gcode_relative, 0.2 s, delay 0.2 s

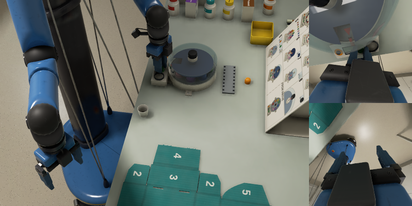R 410 -442 144, 0 0 -100, 0 -100 0, 94. L 277 114 44, 1 0 -100, 12 -99 0, 21. Base. Camera 1046 -717 1113, -47 48 -75, 75 66 -5

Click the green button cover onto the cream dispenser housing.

T2 G91 G1 X0.1 Y0.1 Z8.2 A0.0 B0.0 C0.0 S11.6
